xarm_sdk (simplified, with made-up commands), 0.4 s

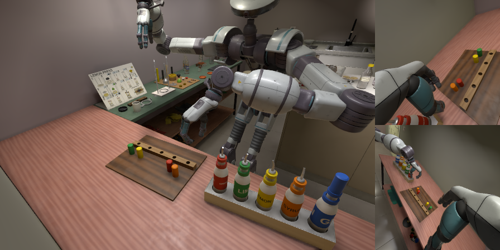R 538 -363 516, 0 0 -100, 74 68 0, 119, tips 21 -14 152, 30 130 154, 6 130 155. L 687 173 222, 0 0 -100, -99 17 0, 39, tips 22 -28 153, 34 -87 155, 9 -88 154. Base. Camera 1130 661 677, -55 -66 -52, -75 66 -4
right.set_servo_cartesian([538.4, -363.4, 515.8, -179.9, 0.1, 132.5])
right.set_gripper_position(850)
right.move_thumb(21.3, -13.6, 151.9)
right.move_index(29.9, 129.6, 153.6)
right.move_middle(5.8, 130.3, 154.5)
left.set_servo_cartesian([687.0, 173.1, 221.6, 179.9, 0.0, -99.7])
left.set_gripper_position(277)
left.move_thumb(21.6, -28.3, 153.1)
left.move_index(33.7, -87.4, 154.7)
left.move_middle(9.0, -87.6, 154.5)
base.move(0.0, 0.0, 0.0)

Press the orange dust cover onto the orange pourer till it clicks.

right.set_servo_cartesian([538.5, -363.6, 516.1, -180.0, 0.0, 132.5])
right.move_thumb(21.2, -13.5, 151.9)
right.move_index(30.0, 129.5, 153.6)
left.set_servo_cartesian([752.5, 126.8, 168.8, 180.0, 0.1, -102.5])
left.set_gripper_position(276)
left.move_thumb(21.4, -28.0, 153.2)
left.move_index(33.8, -88.1, 154.7)
left.move_middle(9.0, -88.3, 154.5)
base.move(0.2, 0.0, 0.0)
